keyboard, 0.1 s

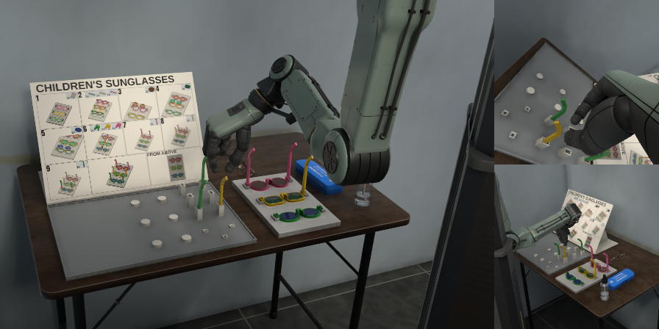R -23 584 1210, -11 99 10, -96 -8 -27, 3, tips 20 40 149, 21 72 150, 8 52 89, -13 48 79. Base. Camera 722, 3 43 90, 100 -6 0

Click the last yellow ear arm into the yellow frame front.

> f1
